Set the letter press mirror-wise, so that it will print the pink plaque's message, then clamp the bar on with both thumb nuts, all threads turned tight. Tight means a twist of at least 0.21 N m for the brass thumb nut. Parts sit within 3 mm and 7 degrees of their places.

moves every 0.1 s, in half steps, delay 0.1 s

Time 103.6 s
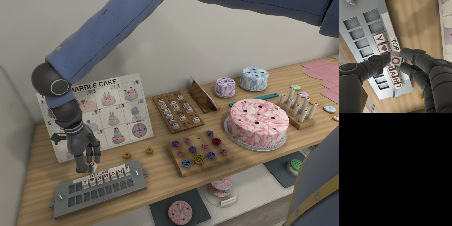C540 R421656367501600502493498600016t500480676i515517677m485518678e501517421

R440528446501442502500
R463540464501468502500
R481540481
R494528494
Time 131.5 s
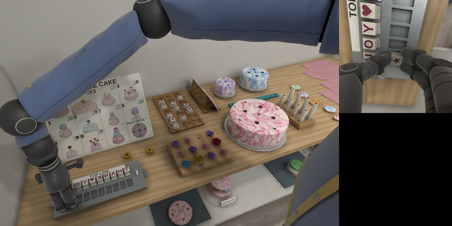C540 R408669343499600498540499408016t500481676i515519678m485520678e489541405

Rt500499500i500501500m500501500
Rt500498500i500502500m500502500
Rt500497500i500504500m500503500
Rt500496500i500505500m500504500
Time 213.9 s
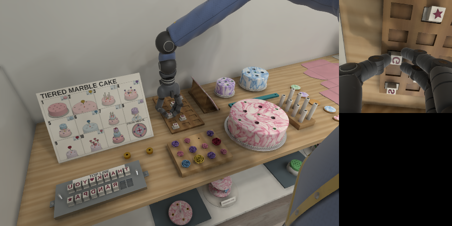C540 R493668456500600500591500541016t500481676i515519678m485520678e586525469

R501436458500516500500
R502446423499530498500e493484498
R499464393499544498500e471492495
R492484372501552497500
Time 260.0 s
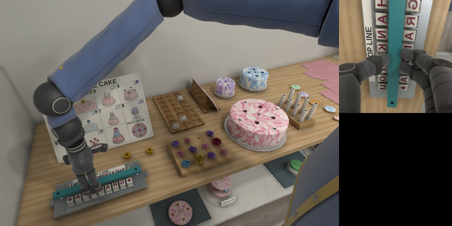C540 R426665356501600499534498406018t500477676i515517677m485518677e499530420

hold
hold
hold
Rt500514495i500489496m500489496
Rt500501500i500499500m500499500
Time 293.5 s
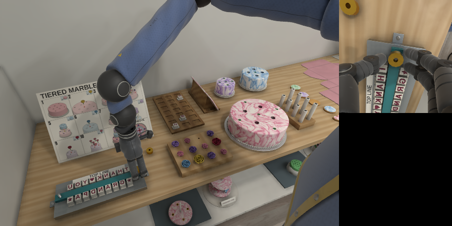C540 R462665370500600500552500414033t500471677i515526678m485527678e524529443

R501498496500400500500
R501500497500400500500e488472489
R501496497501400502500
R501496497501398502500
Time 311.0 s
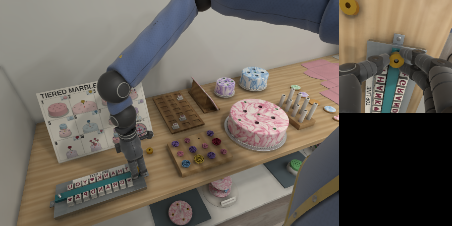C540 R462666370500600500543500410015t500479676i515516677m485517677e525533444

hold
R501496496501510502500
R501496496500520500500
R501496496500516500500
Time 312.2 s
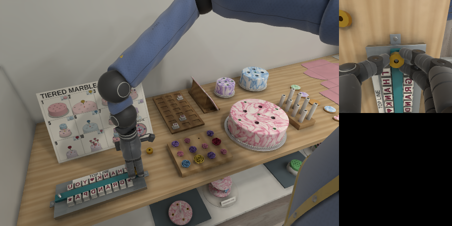C540 R462666370500600500524500403015t500479676i515516677m485517677e526535445

hold
R499494496
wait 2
R499490496500500500500t500514495i500490496m500489496
R499488496500496500500t500499500i500499500m500499500
R499488496500494500500t500499500i500501500m500501500
R499488496501490502500t500498500i500502500m500502500e500488500
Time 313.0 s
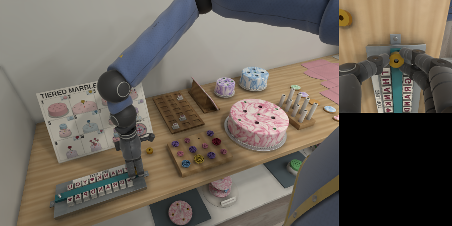C540 R462666370500600500526500403017t500478676i515516678m485518678e526535445

R499492496501460502500t500498499i500503499m500504499e494484496
R501496497502426499500t500495499i500508499m500507499
R501500497500410500500t500495500i500509499m500507500e489476493
R501498497500414500500i500506501
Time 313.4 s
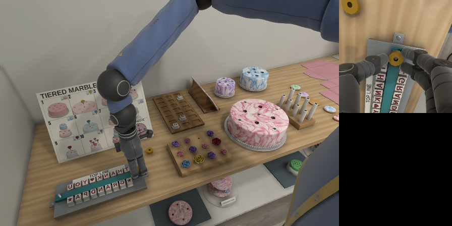C540 R462665370500600500553500415025t500474676i515521677m485522677e524531444

R501498497500446500500t500500501i500502501
R501500497500480500500
R501502497
R501502497
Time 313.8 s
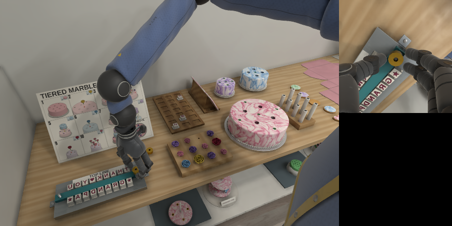C540 R462665370500600500583500444033t500472677i515527678m485527678e523528443

R501502497
Rt500499500
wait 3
Rt500504501i500495500m500496501
hold
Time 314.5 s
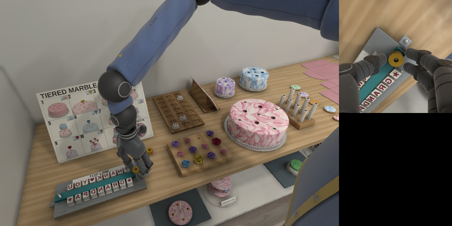C540 R462666370499600500583501444032t500472676i515527678m485527678e523528443

Rt500505500i500494500m500495500
R503502497499502498500t500506500i500494500m500494500
Rt500506500i500495500m500494500
Rt500501500i500494500m500494500
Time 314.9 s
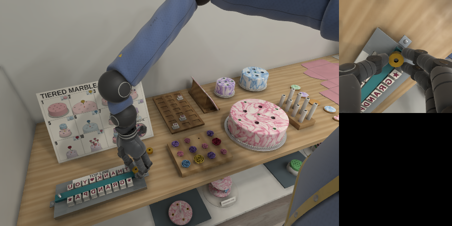C540 R462666370500600500582500443021t500477677i515520678m485520678e523528443

Rt500503499i500498499m500499499
R501498496500502500500t500513494i500491496m500492496
R501498497500508500500t500524489i500484493m500484493
R501498497500514500500t500531485i500478490m500479491
R501496497500518500500i500479491
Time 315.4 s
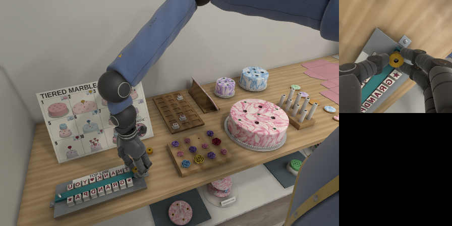C540 R462666370500600500581500441017t500478676i515517678m485518678e523529443

R503496497502520499500t500529486
R503496495502522499500m500479491
R503496495500522500500
hold
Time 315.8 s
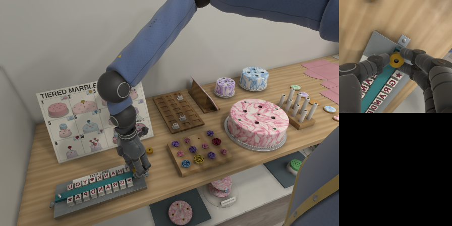C540 R462666370500600500573500432016t500479676i515516677m485518678e523530443

R501496496500508500500
hold
hold
Rt500518493i500489496m500486495
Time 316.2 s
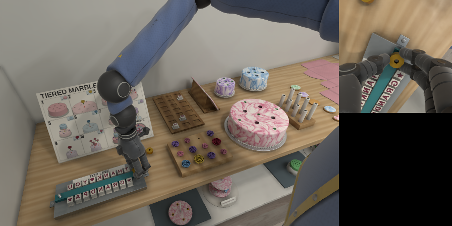C540 R462666370500600500569500428016t500479676i515516677m485519678e524530443

Rt500503499i500498499m500497499
Rt500499500i500501500m500501500
Rt500498500i500503500m500502500
Rt500498500i500504500m500503500
Rt500495499i500509500m500506500
Rt500489499i500515500m500511500
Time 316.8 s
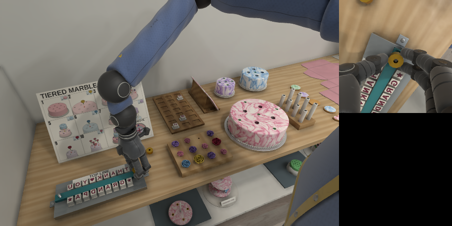C540 R462666370500600500569500427023t500475677i515519678m485521678e524530443

Rt500491500
Rt500496500i500507500
hold
hold
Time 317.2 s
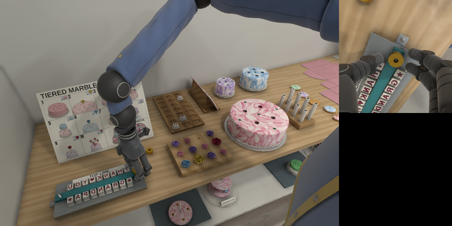C540 R462666370500600500568500427044t500465676i515533678m485532678e524530443

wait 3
R502492499
R503478503
R506466513500492500500
R511464526500476500500e525466517
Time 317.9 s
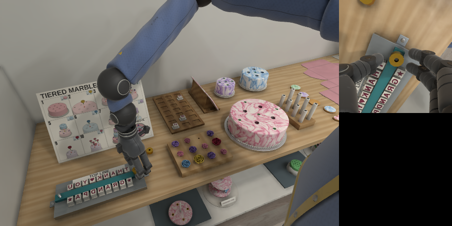C540 R462663371500600500569500427044t500466676i515533678m485532678e525529444

R516470535500454500500e530462520
R514480536500428500500e526466517
R513490534500412500500e523472513
R512494532500406500500e518468509
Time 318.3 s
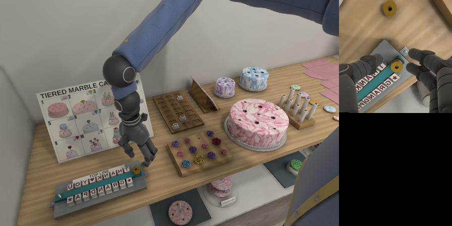C540 R465658378500600500592500460044t500466676i515533678m485532678e530522447

R512494532500406500500
R512494532500406500500
R515498533500404500500
R513498534500406500500e517472507
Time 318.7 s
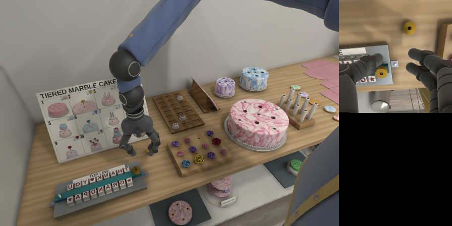C540 R468658386500600500596500529044t500466676i515533678m485532678e534515449

R512500532501408502500
R514504537501420502500e534504520
R516508543500438500500e543526528
R515518539500466500500e540542527
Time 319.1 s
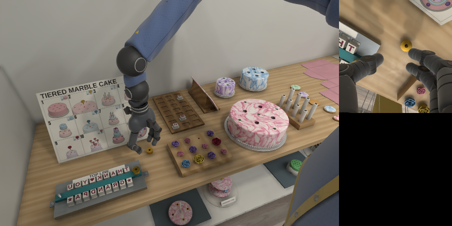C540 R471659394500600500561500579044t500466676i515533678m485532678e539511451

R511524528502486499500e533550523
R506518513502498499500e522542516
hold
R499496496
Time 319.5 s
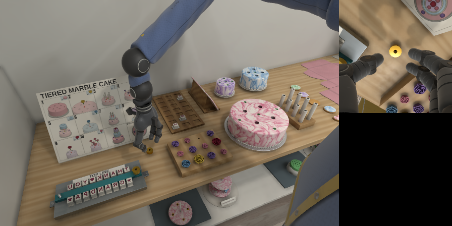C540 R472663400500600500553500585044t500466676i515533678m485532678e545519456

hold
hold
hold
hold
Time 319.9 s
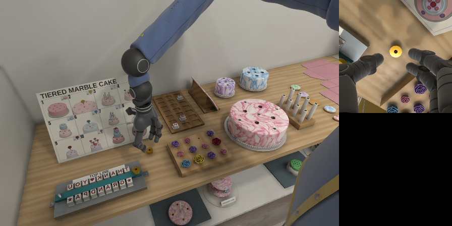C540 R472663400500600500553500585044t500466676i515533678m485532678e545519456

R499512498500488500500
R497526499500476500500
R497532499500472500500
R497532499500476500500
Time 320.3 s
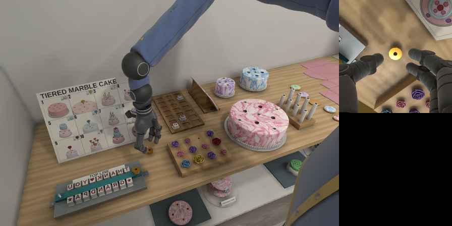C540 R472667400500600500543500590044t500466676i515533678m485532678e544521456

R499528498500486500500
R501520497501494502500
R501510497
hold
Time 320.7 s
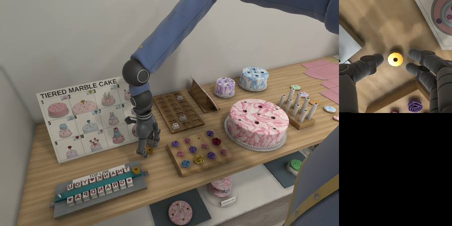C540 R472672400500600500534500594044t500466676i515533678m485532678e542524455

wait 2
Rt500504500i500496500m500495500
hold
Rt500504500i500496500m500495500
Rt500504500i500496500m500495500
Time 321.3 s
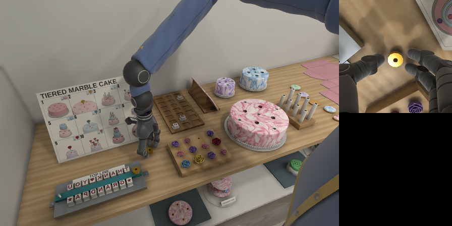C540 R472673400500600500534500594039t500469676i515530678m485529678e543525455

Rt500504500i500496500m500495500
Rt500504500i500496500m500495500
Rt500504500i500496500m500495500
Rt500504500i500496500m500495500
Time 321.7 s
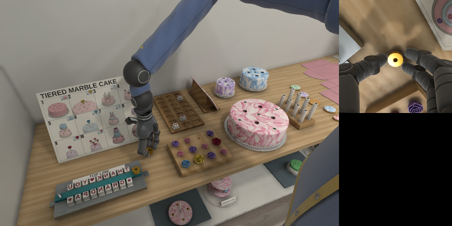C540 R472673400500600500534500594029t500473676i515526678m485523678e543525455

Rt500504500i500496500m500495500
Rt500499500i500496500m500501500
Ri500496500m500501500
Ri500496500
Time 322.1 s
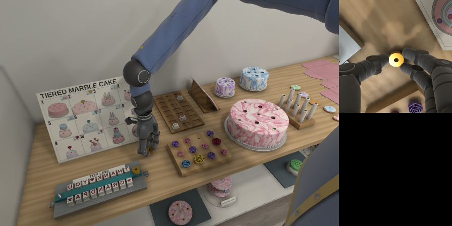C540 R472673400500600500534500594023t500476677i515521678m485520678e543525455

Ri500499500
Rt500505499i500498499m500496499
Rt500508498i500496499m500494498
hold
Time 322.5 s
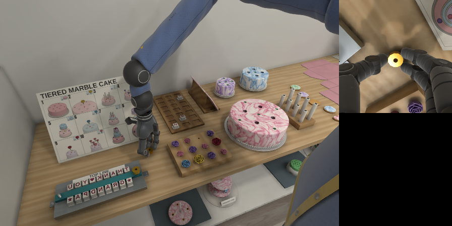C540 R472673400500600500534500594023t500475676i515519678m485521678e543525455

Rt500507498i500495498m500494498
Rt500509497i500494497m500492497
Ri500493497
Rt500511496m500491497
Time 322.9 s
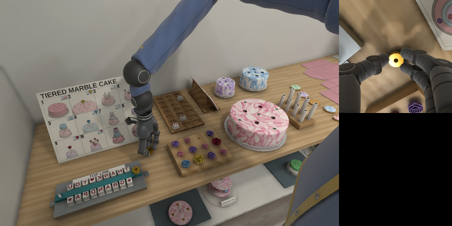C540 R472673400500600500534500594020t500477676i515518677m485520678e543525455

Ri500493498
hold
Rt500511496i500492498m500490497
hold
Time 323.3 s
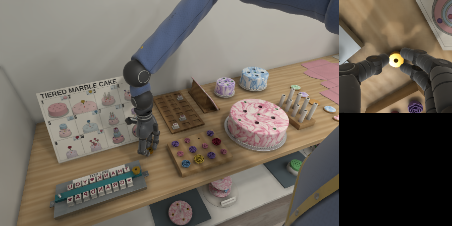C540 R472673400500600500534500594019t500477676i515518677m485519678e543525455

R499488496t500512496
R499470496i500492497
R496450493500498500500
R487432487500496500500t500513496i500491497m500489497
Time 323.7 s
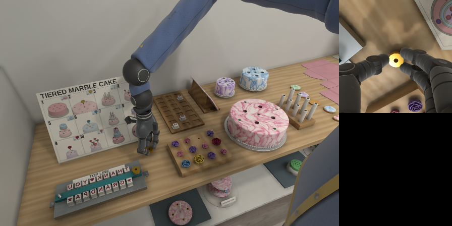C540 R472670400500600500534500594019t500477676i515518677m485519678e543523455

R466430473499490498500t500514495i500490496m500488496e473456481
R438440451499482498500e442460464
R413460434502476499500
R400480425502472499500
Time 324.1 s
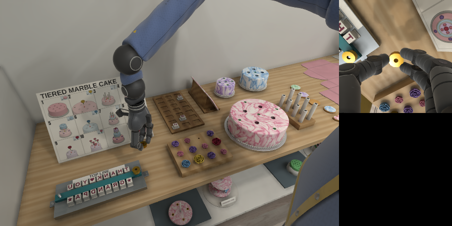C540 R465657394500600499527501596019t500477676i515517677m485519678e537515451

R399496421500472500500
R399498421500474500500
R402496425501474502500e409504420
R401496423501472502500e411504415
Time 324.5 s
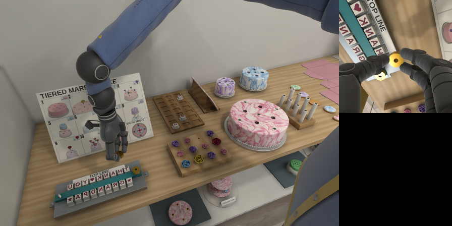C540 R443655379501600500508500600019t500477676i515517677m485519678e517514437

R399496421501472502500e417506413
R399498421501474502500e420512408
R399498423501474502500e425510406
R405498428501476502500
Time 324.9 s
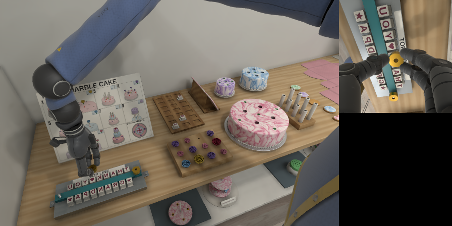C540 R421655362501600500487500599019t500477676i515517677m485519678e498515417

R413502434501480502500
R426506442501486502500
R447512458
R466518473501498502500
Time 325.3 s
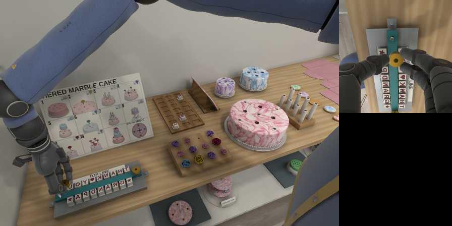C540 R403656349501600500473500596019t500477676i515517677m485519678e485517398

R483518487
hold
hold
hold
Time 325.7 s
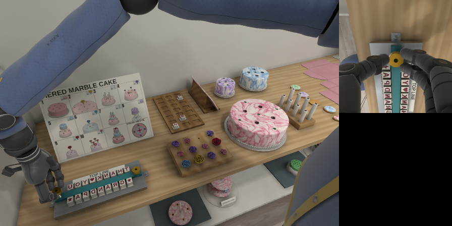C540 R398660345501600500472500596019t500477676i515517677m485519678e482521392

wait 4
R501498497
hold
hold
R501498497
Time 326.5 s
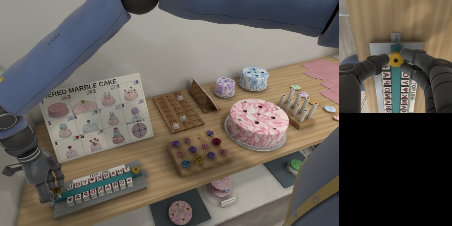C540 R398660345500600500472500596019t500477676i515517677m485519678e482521392

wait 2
R499500498
R499504496501500497500
hold
R501502496
R501502497
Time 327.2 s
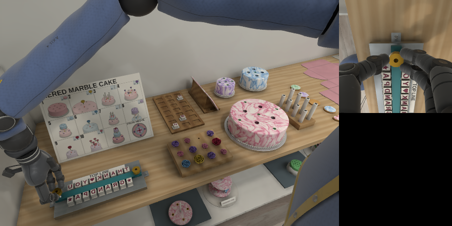C540 R398661345501600500472500596019t500477676i515517677m485519678e481522391

R502506499
R502506499
R501508497
R501508497i500491497m500487495
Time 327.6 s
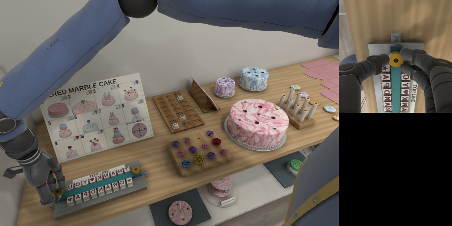C540 R398662345501600501472500596019t500477676i515517677m485519678e481523391

R501506497
R501502497
hold
hold
R501500497501544502500
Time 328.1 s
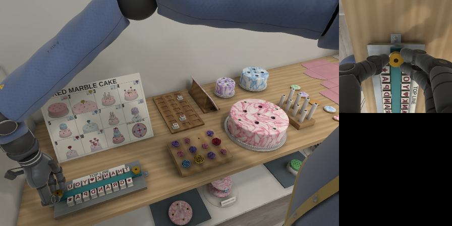C540 R398664345501600501472500596019t500477676i515518677m485519678e481524391

R501500497499588503500t500513495i500492497m500488496
R501500497499606503500
R501500497501606502500
R501500497500608500500
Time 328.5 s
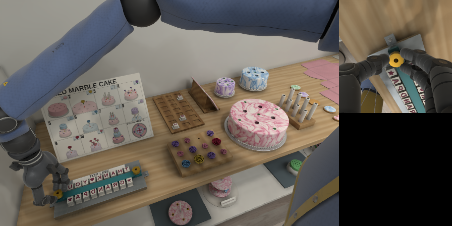C540 R397664345500600500521500598019t500477676i515518677m485519678e483530395

R501500496500608500500
R501500496500608500500
R501500496500606500500
R501500496500604500500
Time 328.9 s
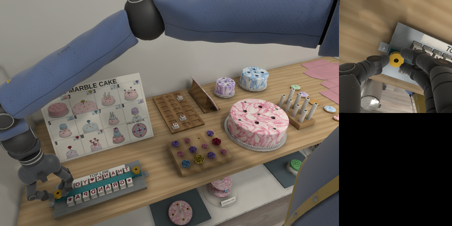C540 R397664345500600500584500554019t500478676i515518677m485519678e485540398

R501500496500604500500
R501500496500604500500
R501500496500602500500
R501500496500604500500e503534495
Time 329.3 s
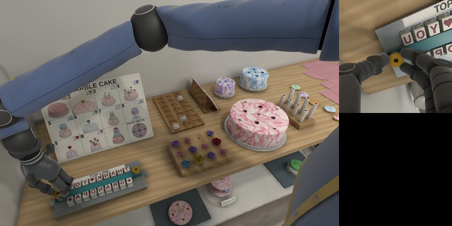C540 R398664346500600500598500482019t500477676i515518677m485519678e487549399

R500500494500604500500
R500498494500604500500
R500498494500604500500
R500500494500604500500
